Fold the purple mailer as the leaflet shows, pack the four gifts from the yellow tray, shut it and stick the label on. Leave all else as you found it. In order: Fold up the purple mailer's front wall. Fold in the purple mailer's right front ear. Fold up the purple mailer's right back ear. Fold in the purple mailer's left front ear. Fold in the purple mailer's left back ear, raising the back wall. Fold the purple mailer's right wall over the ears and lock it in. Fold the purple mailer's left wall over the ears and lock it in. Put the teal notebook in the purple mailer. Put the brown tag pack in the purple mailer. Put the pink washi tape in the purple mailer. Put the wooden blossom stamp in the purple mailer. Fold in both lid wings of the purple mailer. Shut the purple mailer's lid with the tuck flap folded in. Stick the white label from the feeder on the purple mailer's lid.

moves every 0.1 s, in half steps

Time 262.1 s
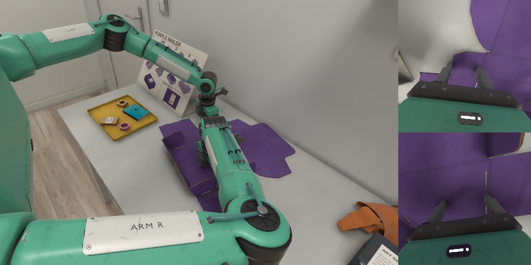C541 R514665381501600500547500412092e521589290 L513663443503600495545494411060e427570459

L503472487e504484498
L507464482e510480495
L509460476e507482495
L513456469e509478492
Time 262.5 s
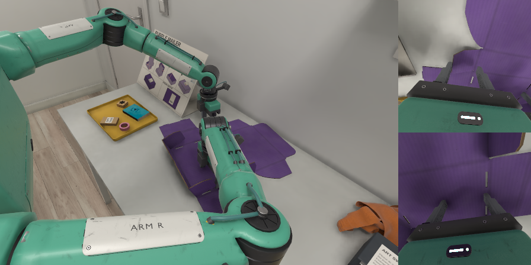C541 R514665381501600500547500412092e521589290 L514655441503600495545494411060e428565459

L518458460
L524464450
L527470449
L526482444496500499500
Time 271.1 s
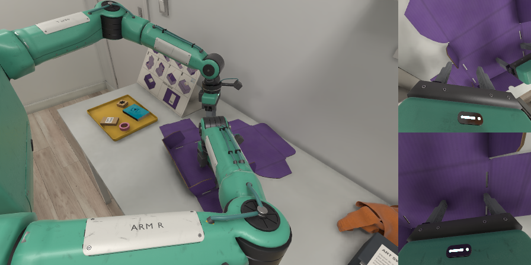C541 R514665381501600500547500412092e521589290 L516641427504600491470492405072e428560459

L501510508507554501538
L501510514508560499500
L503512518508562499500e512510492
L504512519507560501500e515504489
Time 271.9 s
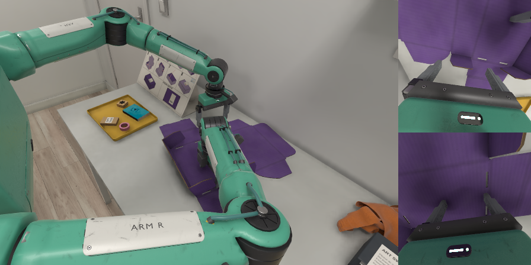C541 R514665381501600500547500412092e521589290 L518647434500600499411499454110e431565456

L490540497
L485522493500500500500
L478498489497500503500
L472476487496500507500e494484508
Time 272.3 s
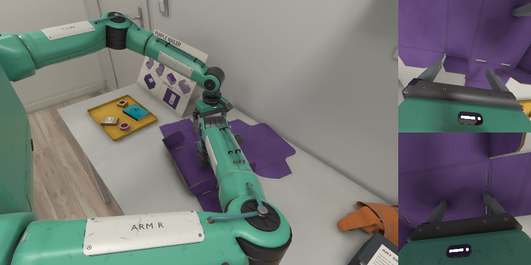C541 R514665381501600500547500412092e521589290 L514653432499600500410499456110e430567457

L467466483495500509500e492478506
L460470479495500512500e488480508
L454478477494500513500
L449484473491500516500
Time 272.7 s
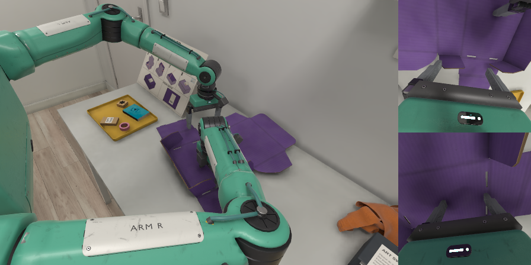C541 R513665381501600500549500413092e521589290 L507645429493600497410492456110e427562460

L447494473491500516500
L448504475494500513500
L454512477496500507500
L461518481499500502500e487502510
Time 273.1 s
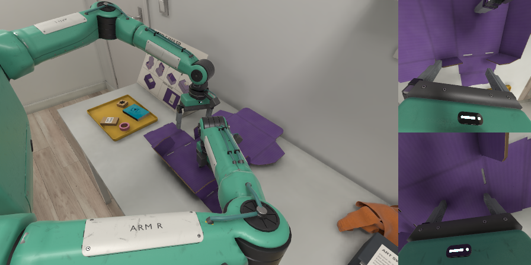C541 R513665381501600500550500413092e521589290 L497643424488599494411487456110e422561463

L473520485500500500500
L485518490
L493514496
L498506499499500502500
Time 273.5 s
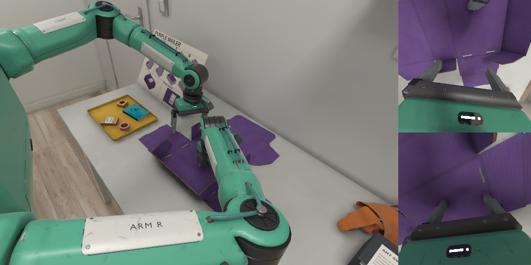C541 R513665381501600500548500413092e521589290 L494647422489599495411487456110e421561464

L497506497500500500500
L497506497501500498500
L498506499
L498504499501500498500
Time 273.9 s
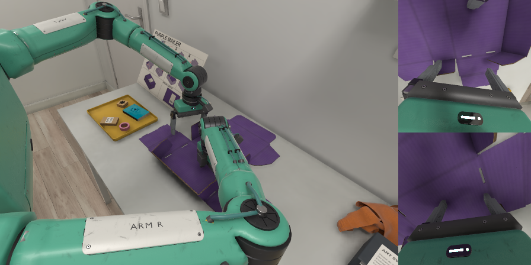C541 R514665381501600500548500412092e521589290 L493648422489599495411488456110e420562464

L498504499
L498504496
hold
hold
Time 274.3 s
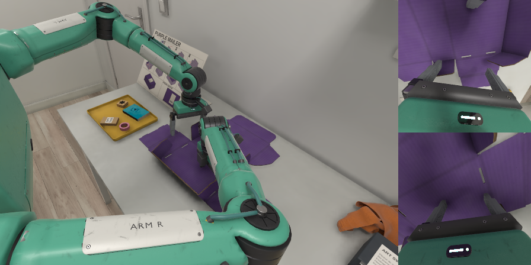C541 R514665381501600500548500412092e521589290 L493649422490599496411489456110e420562464

L500500500
hold
L503502500500500497460
L507506501505500488460
L507510504510500482460
L506508502507500485473
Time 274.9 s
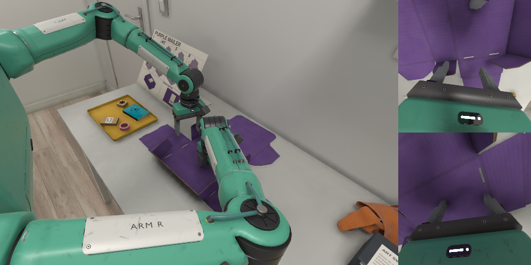C541 R514665381501600500548500412092e521589290 L494650422497600499410497456068e419562465

hold
L500500500500500500500
hold
hold
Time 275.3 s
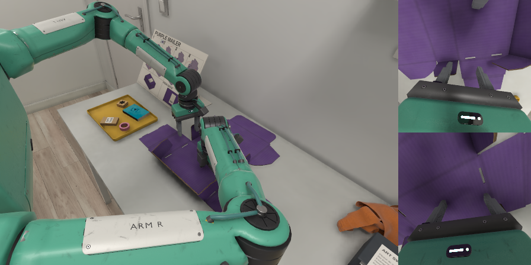C541 R514665381501600500548500412092e521589290 L494650422500600500410500456060e418562465

L501500498
hold
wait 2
L494500495500494500487
L486500488500488500500
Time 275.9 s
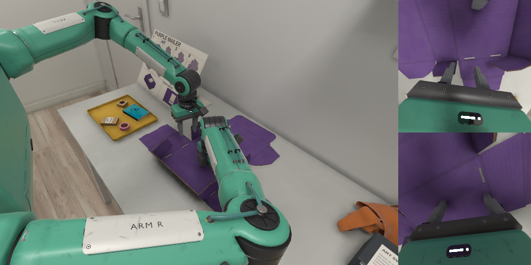C541 R514665381501600500548500412092e521589290 L493651422500600500412500453047e418562465

L483500489500488500500e496494502
L485502487500488500500e501492498
L485500487500486500500e500500500
L485498487500486500500e495500503
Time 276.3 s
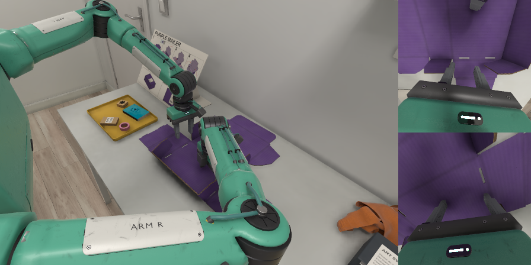C541 R514665381501600500548500412092e521589290 L489651419500600500417500445047e417561466

L482502487500486500500
L483502486502486501500
L485500487500488503500
L486500488499488502500
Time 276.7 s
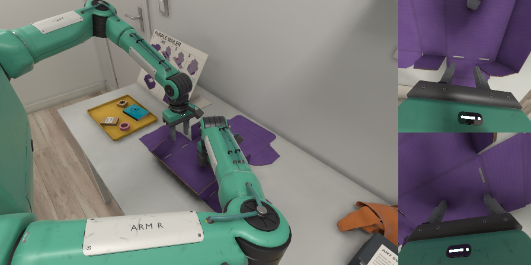C541 R514665381501600500548500412092e521589290 L486651416500600500423500436047e416561466

L491500492
hold
hold
hold
L505478504
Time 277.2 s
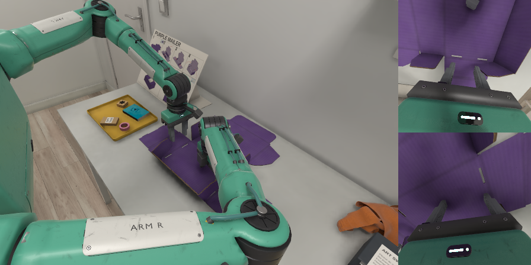C541 R514665381501600500548500412092e521589290 L485651416500600500424500435047e416561467

L509456508
L516454509500502500500
L524464509500506500500
R502526488499510502500 L544480513500512500500e522488487
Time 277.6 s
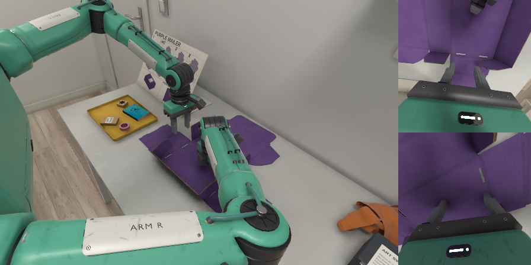C541 R514665381501600500548500412092e521589290 L488642418500600500423500436047e415557467

R504526485499518502500 L560494516500518500500
R506526484497522500500 L562500516500520500500
R504526483499522502500 L554500514501518498500
R504526483499522502500 L532500509501512498500
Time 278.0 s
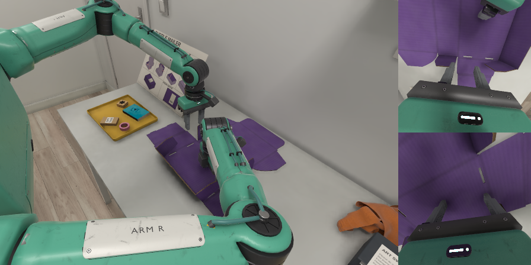C541 R515665379501600500536500407092e521590288 L501641422500600500415500448047e422558463

R503522484499522502500
R500506487
R498486493
R493474502497496500500
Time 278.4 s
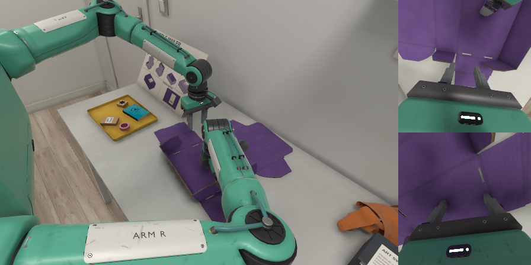C541 R516665378500600500527500404092e522590286 L502642422500600500414500449047e423558462

R483470511498486499500 L497496497
R467482527498472499500e495486537
R459494536496464499500
R468508528496472499500
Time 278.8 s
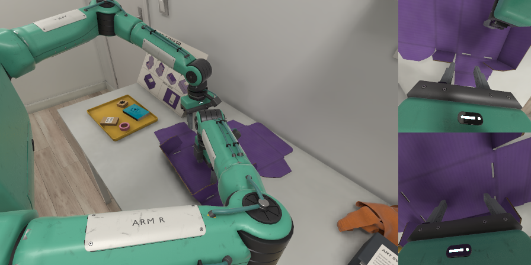C541 R510661383501600497545497411092e521587293 L502641422500600500414500449047e422558462

R483520514498486499500
R493526505500494500500
R498530499
R500530497
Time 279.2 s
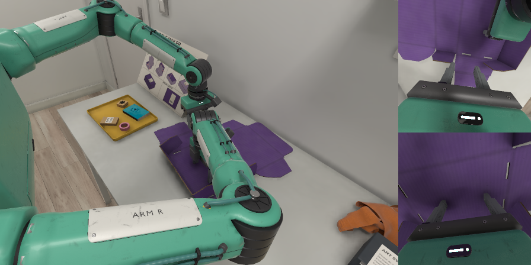C541 R507665386501600497551497414092e519589296 L502641422500600500414500449047e422558462

R500538494
R500538494
hold
hold
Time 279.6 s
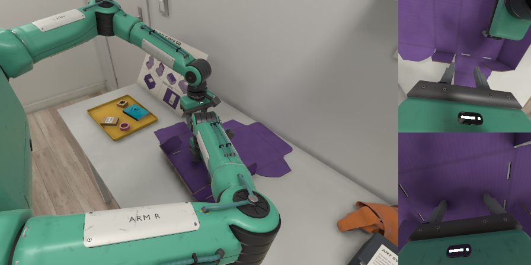C541 R507665386501600500551499414092e519590296 L502641422500600500414500449047e423558462

R499538492
L503500503500500500540
L517504511500500500540
L532510521500500500540
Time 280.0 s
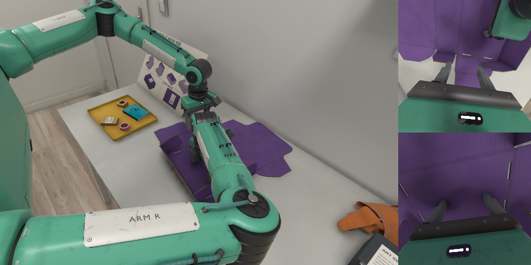C541 R507665386501600500551499414092e519591296 L503642423500600500414500449074e423559462

L539512525500498500536
L541512526e525508482
L535516524e525508482
L529522522e519522487
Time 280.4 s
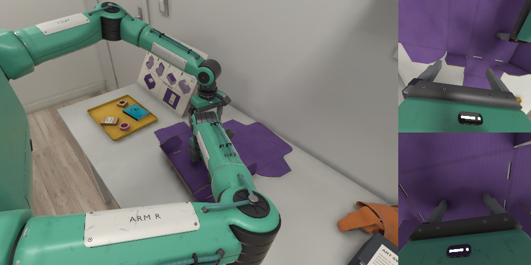C541 R507665386501600500551499414092e519591296 L511645428500600500414500449110e428561459

L515538510e513526490
L503546503
L493534496
L484516491500500500500
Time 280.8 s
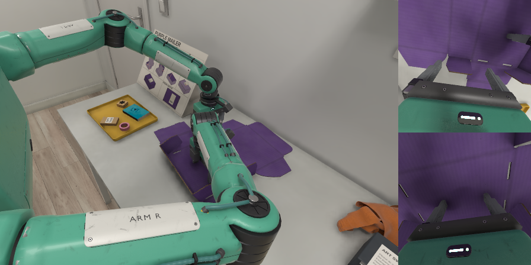C541 R507665386501600500551499414092e519590296 L513653429500600500414500449110e430566458

L479492488499500504500
L478476486496500507500
L473470482495500509500
L469474481495500509500
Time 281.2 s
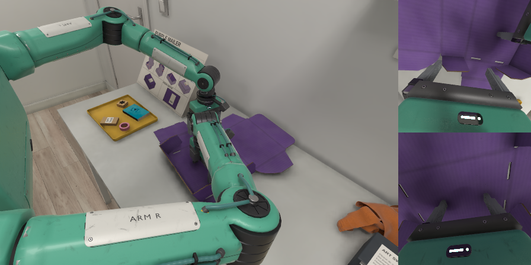C541 R507665386501600500552499414092e519590296 L508649426497600498414496448110e427564459

L478486486
L488500493
L494506495
hold
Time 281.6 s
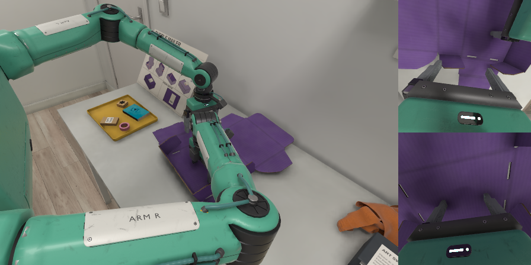C541 R507665386501600500552499415092e519590296 L506646425496600498414496448110e426562460

L491506495496500505500
L481502489495498509500
L469498481493498512500e499500502
L460500476491498514500e493500505
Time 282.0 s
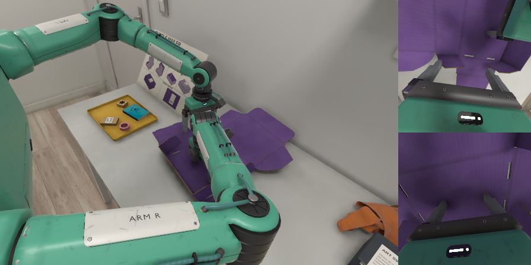C541 R507665386500600500553499415092e519590296 L503644424494600496415493448110e425561461

L455504473491498516500e495500503
L451510472491500516500
L451518472
L458528475495500509500
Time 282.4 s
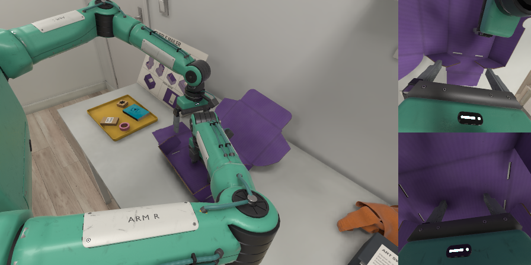C541 R507665386501600500553499415092e519591296 L495642418490599494416489447110e422559463

L469532481496500505500
L478534489
L485532496496500507500
L491532498
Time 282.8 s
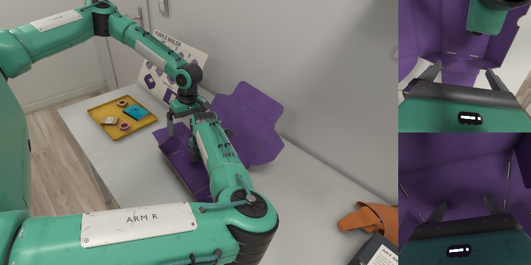C541 R507665386501600500553499415092e519591296 L491643416494600496416492447110e420559464

L493534499
L490534499494500510500
L490536499495500509500
L492538501
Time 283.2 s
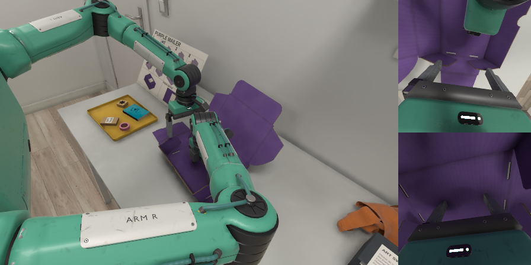C541 R507665386501600500553499415092e519591296 L490644415495600497415494447110e419559465

L492538501
L492538501
L492540501494500510500
hold
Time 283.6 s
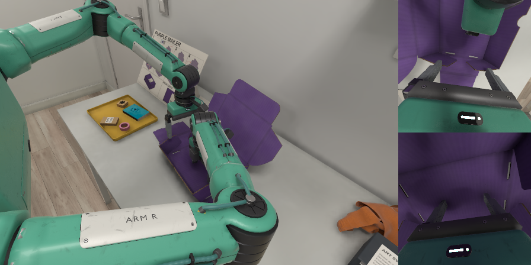C541 R507665386501600500552499414092e519591296 L490644415497600498415496447109e419560465

hold
hold
L495534503499500504500
L493532502505500497500e500500500
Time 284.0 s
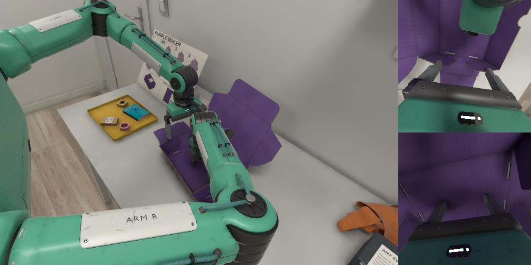C541 R507665386501600500551499414092e519591296 L490645415500600500415500448110e418559465

L494530500503498500500e504506498
Le503514500
hold
L496524502
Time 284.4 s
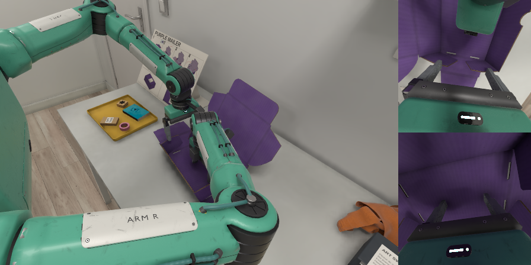C541 R507665386501600500551499414092e519591296 L490645415503600502415504447110e418558465

hold
L497524503495500506460
L497530503495500509460
L499534502495500509460
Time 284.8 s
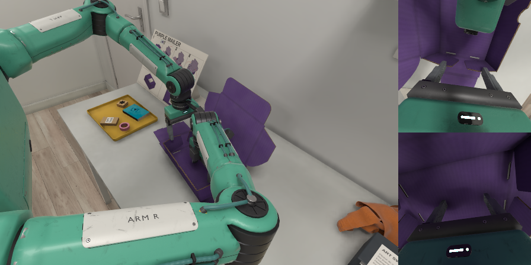C541 R507665386501600500551499414092e519591296 L489647415502600501415502448078e418559465

L500532500495500509467
L500528500495498509500
L503526503
L505524504499500502500
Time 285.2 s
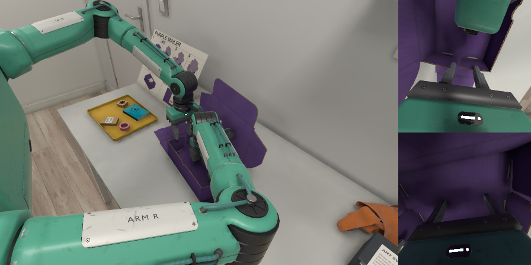C541 R507665386501600500551499414092e519591296 L489649415497600499415497447045e419561465

hold
hold
L499524502499500502493
L497526500496502505500
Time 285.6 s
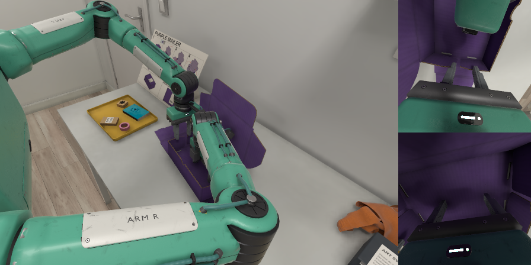C541 R508665386501600500550500414092e519591296 L489649415495600497415495448038e419561465

hold
hold
hold
hold
L500504503
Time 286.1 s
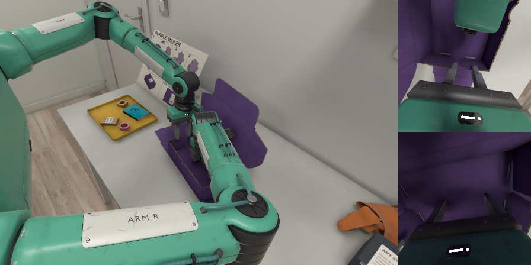C541 R508665386501600500550499414092e519591296 L489649415493600496415492449037e420562465

L502486504503502497500e496484502
L509466505
L515458507500500500500
L527464515497500503500
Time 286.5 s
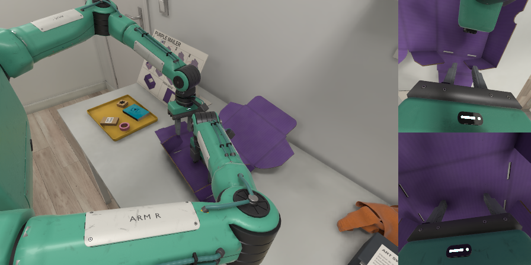C541 R508665386501600500550499414092e519591296 L490643416494600497414493449037e419558465

L537476521496500507500
L525488513
L510496503
hold
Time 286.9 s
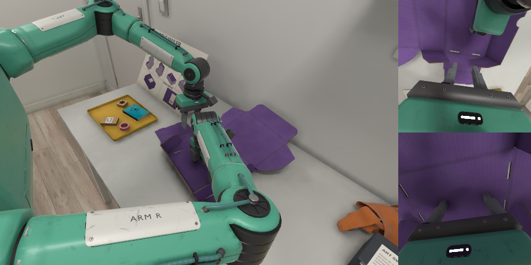C541 R508665386501600500550499414092e519590296 L495639419491599495415489449037e421558463

hold
hold
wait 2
L502504501
hold
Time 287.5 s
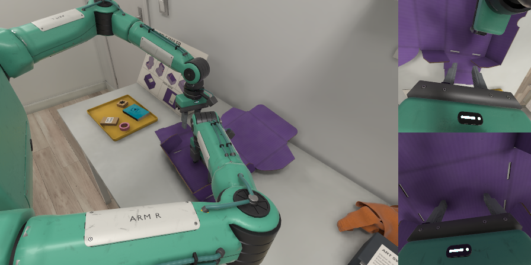C541 R508665386501600500550499414092e519590296 L495640419491599495415490449037e421558463

hold
hold
L522500511501500498540
L545500525503500497540e519502487
L554500529501500496540e525500482
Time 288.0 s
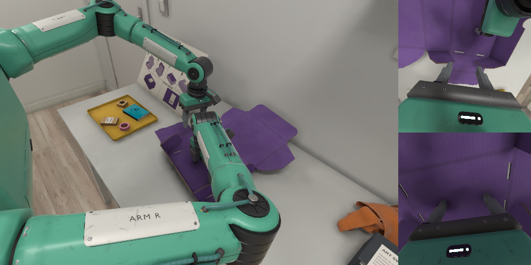C541 R508665386501600500550499414092e519590296 L500640422492600496414491449070e424558462

L552502528501500496540
L545510525504500495500
L536522520
L519540511
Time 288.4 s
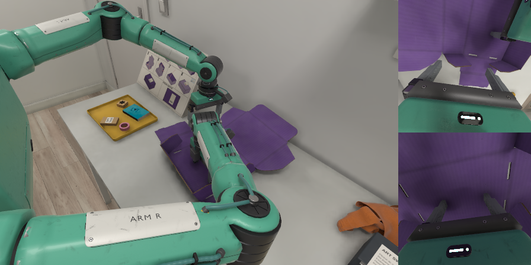C541 R508665386501600500550499414092e519591296 L510642427495600497414494449110e428561458

L503550503
L487540494500500500500
L478516486497500503500
L470492483495500509500
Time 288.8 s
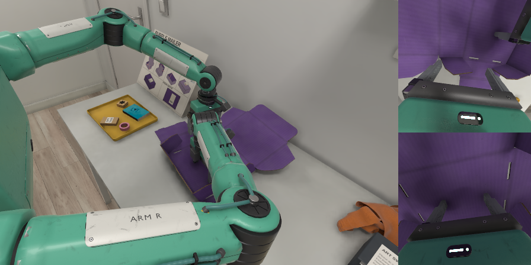C541 R508665386501600500550499414092e519591296 L508649426494600497414493449110e428565458

L466478479493500512500e493488505
Re493514512 L461480475493500512500e492486506
L457486474494500510500e488488508
L457496474e487496510
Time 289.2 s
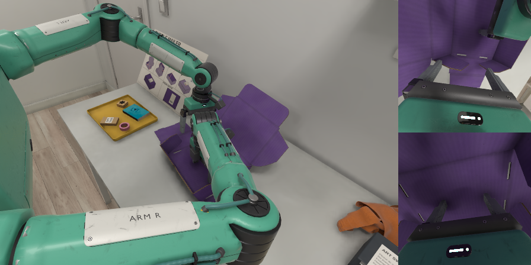C541 R508665386501600500551499414092e519590296 L500645421487599492415485449110e426561460

L460504476499500502500
L467512480501502498500
L478514486501500498500
L486514491501500498500
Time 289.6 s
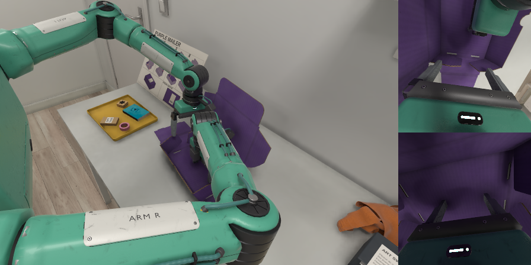C541 R508665386501600500551499414092e519590296 L493645417489599494415487449110e422561463

L493514496
L494514498499500502500
L494514498499500502500
L494514498
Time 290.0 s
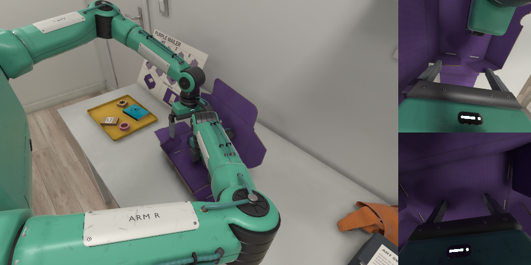C541 R508665386501600500551499414092e519590296 L492646416492600495414490449110e421561464

L494516498499500502500
L494516498
L494518498500500503500
L493520496
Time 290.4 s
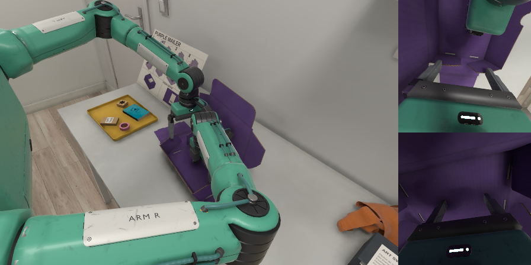C541 R507665386501600500551499414092e519590296 L492646416492600496414491449110e421561464

L493520496500502500500
hold
hold
hold
